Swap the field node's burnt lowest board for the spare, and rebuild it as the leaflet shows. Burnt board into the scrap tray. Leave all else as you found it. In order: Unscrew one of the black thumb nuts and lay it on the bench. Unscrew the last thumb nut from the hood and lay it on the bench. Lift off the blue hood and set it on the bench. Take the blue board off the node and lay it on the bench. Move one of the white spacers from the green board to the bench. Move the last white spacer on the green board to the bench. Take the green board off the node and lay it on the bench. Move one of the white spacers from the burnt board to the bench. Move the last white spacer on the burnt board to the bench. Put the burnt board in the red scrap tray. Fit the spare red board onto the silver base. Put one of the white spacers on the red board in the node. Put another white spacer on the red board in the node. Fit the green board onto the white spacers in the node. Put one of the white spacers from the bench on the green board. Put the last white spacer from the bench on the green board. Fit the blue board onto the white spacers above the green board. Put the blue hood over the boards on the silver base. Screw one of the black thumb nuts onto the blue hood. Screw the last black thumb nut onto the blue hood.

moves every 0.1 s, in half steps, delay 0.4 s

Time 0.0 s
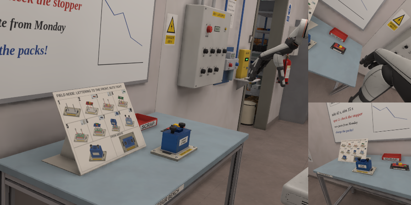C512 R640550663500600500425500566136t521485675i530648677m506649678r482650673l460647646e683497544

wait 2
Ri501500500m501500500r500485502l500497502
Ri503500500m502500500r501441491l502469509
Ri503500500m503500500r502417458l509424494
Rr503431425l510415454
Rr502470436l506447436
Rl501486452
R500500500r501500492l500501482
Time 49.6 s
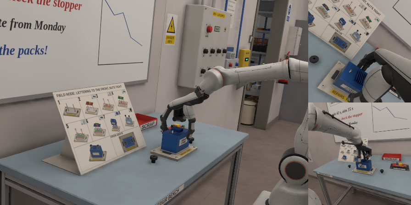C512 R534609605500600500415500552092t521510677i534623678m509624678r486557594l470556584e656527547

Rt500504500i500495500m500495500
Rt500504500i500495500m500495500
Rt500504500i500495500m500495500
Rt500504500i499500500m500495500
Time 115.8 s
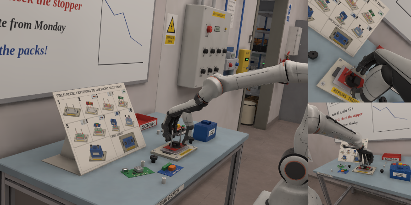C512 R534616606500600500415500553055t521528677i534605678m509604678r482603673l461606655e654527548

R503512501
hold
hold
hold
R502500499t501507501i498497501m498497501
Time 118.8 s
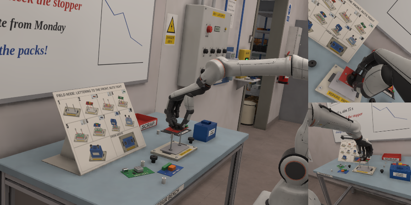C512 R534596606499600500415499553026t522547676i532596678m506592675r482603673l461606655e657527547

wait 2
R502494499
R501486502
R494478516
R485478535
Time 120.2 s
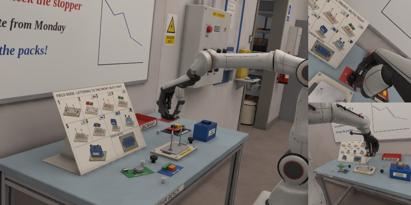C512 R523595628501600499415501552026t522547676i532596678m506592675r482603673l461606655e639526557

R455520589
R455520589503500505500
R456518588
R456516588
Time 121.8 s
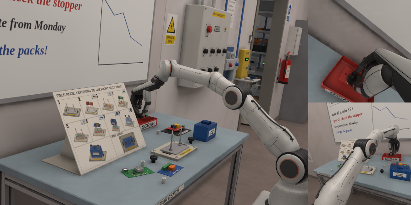C512 R490612691499600498415500553026t522547676i532596678m506592675r482603673l461606655e593564606

hold
hold
hold
R502496496
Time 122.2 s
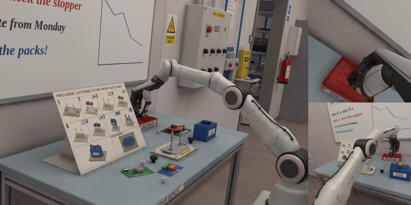C512 R490612691498600498415499553026t522547676i532596678m506592675r482603673l461606655e594564606

hold
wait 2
R497520499499498498500
R494542502498498497500
R496552501
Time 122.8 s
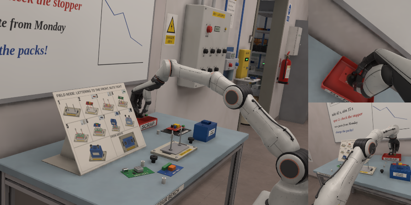C512 R490612691498600498415499553026t522547676i532596678m506592675r482603673l461606655e594563605

R499542498
R502526499
R502516499
R502508499
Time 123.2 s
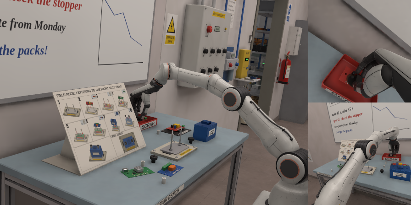C512 R489620691500600497415502552026t522547676i532596678m506592675r482603673l461606655e592566607

hold
hold
Rt498491500i500503499m500503499
Rm501503499
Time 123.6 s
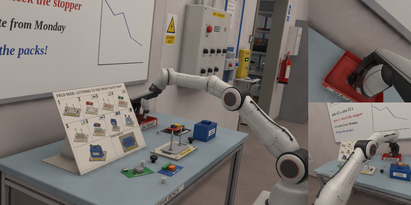C512 R489624691500600497415501552026t522547676i532596678m506592675r482603673l461606655e593565606

Rt498489501i499504500m501503499
Rt498487501i500505501m501504499
Ri499503501m499506502
Rt499495500m499507502
Rt499501500
Rt500503500m500503501
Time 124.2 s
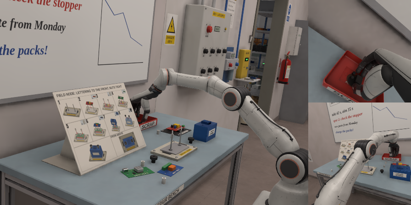C512 R489624691500600497415501552039t520538676i532600677m507595674r482603673l461606655e593565606

hold
Rm500502502
Rm499502501
Rm499502501
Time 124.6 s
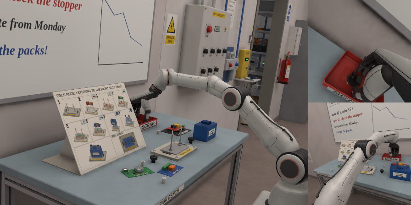C512 R489624691500600497415501552049t519532676i531602678m506602675r482603673l461606655e593565606

R502496499
R503476498501500502500m500501500
R503454498502500503500m501500499
R506440498503500505500t500499500m501498500
R511440498503500505500t499498500i499500500
R529450497502500503500
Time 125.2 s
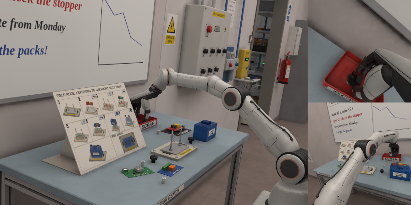C512 R489623691499600497415501552049t519533676i531602678m505605677r482603673l461606655e593565606

R551462496m500499501
R577478498
R591490498501500497500
R600496497
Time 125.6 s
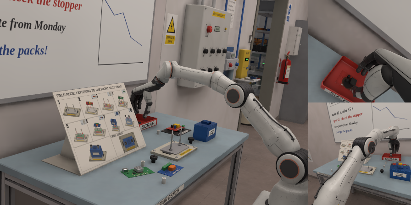C512 R492611691496600500415497552049t519532676i530603678m506603677r482603673l461606655e596559604

R600496497498498497500
R603496497
R600496497499500496500
R595496497498500494500
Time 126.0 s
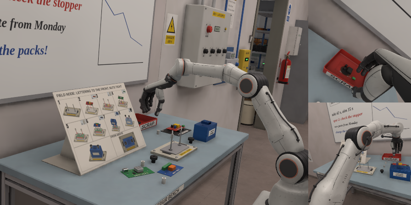C512 R510608691496600501415496552049t518532676i530603678m506602678r482603673l461606655e609546597

R588500498
R567508498
R542514498499500496500
R520510498
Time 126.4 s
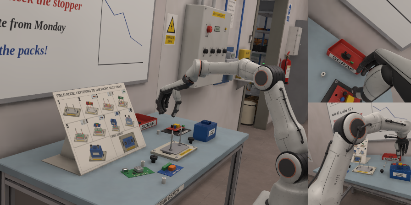C512 R532607690498600501415498552049t518532676i530603678m506602678r482603673l461606655e620538590

R506502498
hold
hold
R494516487
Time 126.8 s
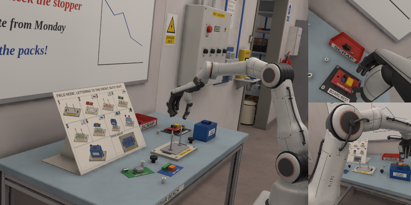C512 R542610690499600500415499552049t518532676i530602678m506602678r482603673l461606655e625535588

R490532478
R492536481
R496528491
R499528496
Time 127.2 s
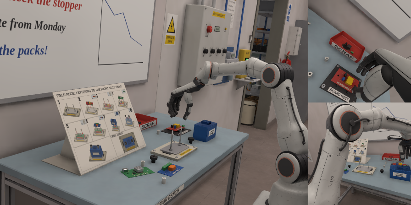C512 R542611689500600500415500552049t518532676i530602678m506602678r482603673l461606655e624535588

R502526499
R502514499
hold
hold
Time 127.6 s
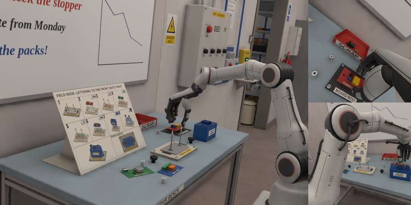C512 R540619687500600500415500552049t518532676i530602678m506602678r482603673l461606655e624535587

hold
Rt500506501i501497501m499497501
Rt501514498i502493499m499493498
Rt501514498i501493499
Rt502514498i501493499m500493498
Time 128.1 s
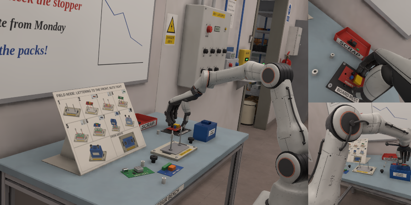C512 R540621687500600500415500552049t518532676i530602678m506602678r482603673l461606655e624536588

Rt502513497i500493498m500493497
Rt502513497i500493498m500493497
Rt502513497i500493498
Rm501494498
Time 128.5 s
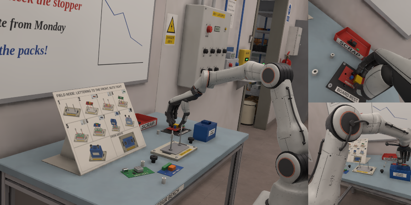C512 R540621687500600500415500552027t520547675i532595677m505595676r482603673l461606655e624536588

hold
Ri499493498
hold
hold
R502478489
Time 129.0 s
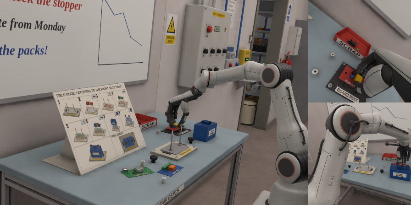C512 R540621687500600500415500552023t521549675i533593677m506593675r482603673l461606655e624536588

R500456476
R497448446
R493456420
R493462405
R494462400
R494464400
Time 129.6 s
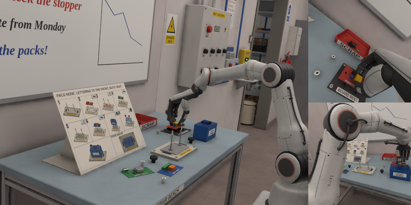C512 R540615683500600500415500552023t521549675i532593677m506593675r482603673l461606655e626533582

R493464398
R493464398
R493464398
R494464400
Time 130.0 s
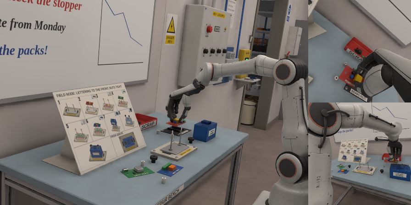C512 R539607663500600501415499552023t521549675i532593677m506593675r482603673l461606655e634528567

R494466400
R492470396
R492476396
R492482401
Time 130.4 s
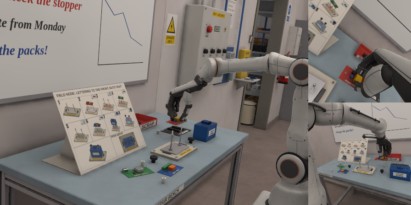C512 R537600641500600501415499552023t521549675i532593677m506593675r482603673l461606655e643526554

R494490407
R497508432
R498520462
R497516485
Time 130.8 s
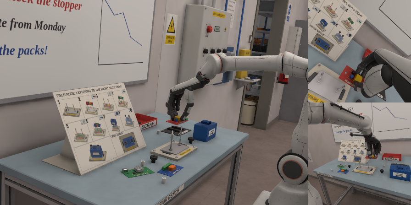C512 R536595621500600501415499552023t521549675i532593677m506593675r482603673l461606655e651526548

R499504496
hold
hold
hold
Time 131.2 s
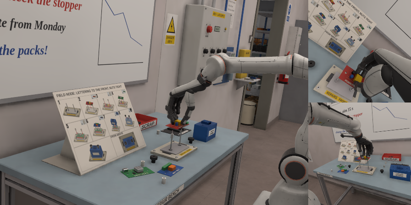C512 R535596606500600501415500552023t521549675i532593677m506593675r482603673l461606655e658527547

hold
R501500502
hold
R501500502
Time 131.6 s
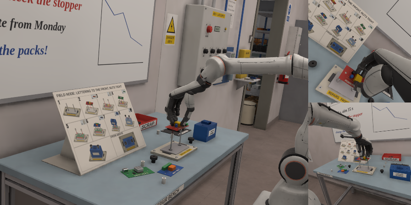C512 R534596606500600500415500552023t521549675i532593677m506593675r482603673l461606655e658527547

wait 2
R501502502498498497500
R502504503493496493500
R502504503494496495500
R501504502
R502506499
R502510499
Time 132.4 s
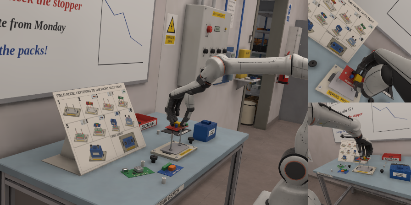C512 R535597606502600499414502551023t521549675i532593677m506593675r482603673l461606655e655527547

R501508502
R501506502
hold
R502502499
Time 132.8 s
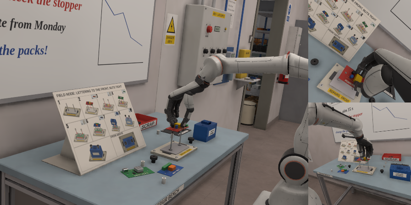C512 R535599606504600497414505550023t521549675i532593677m506593675r482603673l461606655e655527548

hold
hold
R502506499499500498500
R502514499501500497500
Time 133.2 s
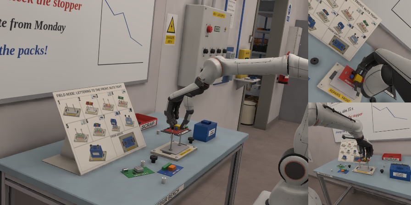C512 R535600606504600497414505550023t521549675i532593677m506593675r482603673l461606655e655527548

R500520500
R501518502
R503510501
Ri500496499
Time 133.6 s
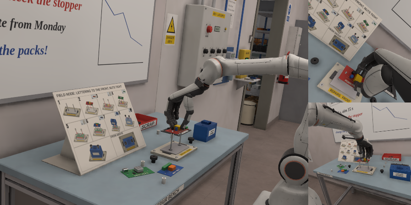C512 R535601606505600497414506550023t521549675i532593677m506593675r482603673l461606655e654527548

hold
hold
R502520499
R502540499
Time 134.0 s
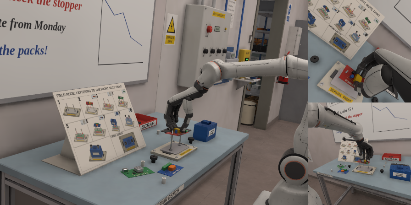C512 R535604606505600497414505550023t520549675i532593676m506593676r482603673l461606655e654527548

R502548499i499495499
R502542499
R502536499
R502528499
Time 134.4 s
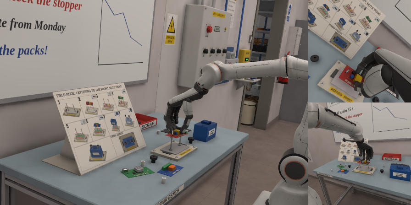C512 R535608606505600497414506550023t521549675i533594677m506593675r482603673l461606655e653527549

R503518501
R503514501
hold
hold
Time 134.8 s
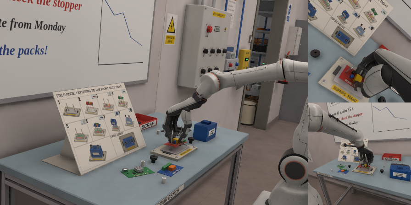C512 R535616606505600497414506550023t521549675i532594677m506593675r482603673l461606655e652526549

hold
Rt499492500i500503499m500503499
Ri499503499m501503499
Rt500491500i499503499m501503499
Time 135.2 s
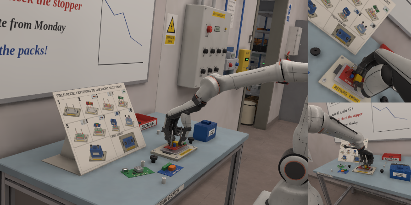C512 R535618606505600497414506550023t521549675i532594677m506593675r482603673l461606655e651526550

Rt499490501i500505501m500504500
Rt498490500i500505501m499507502
Rt498493501i499503501m499504502
hold
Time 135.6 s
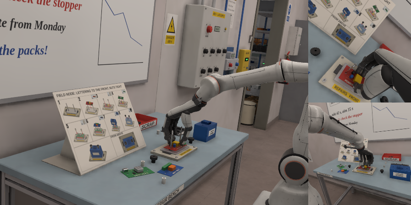C512 R535618606505600497414506550034t520542675i532597676m507596674r482603673l461606655e651526549

Rm500500501
Rt500499500i499500501
Rm500501502
Ri499501501
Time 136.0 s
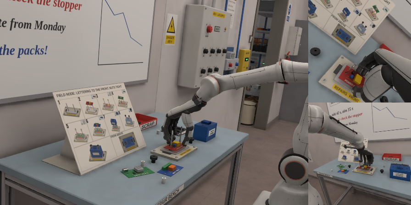C512 R535618606505600497414506550049t518532676i530602678m506602677r482603673l461606655e651526549

hold
R500496500
R500480500
R503462501
R503448501
R500444500
R500452500
R500464500
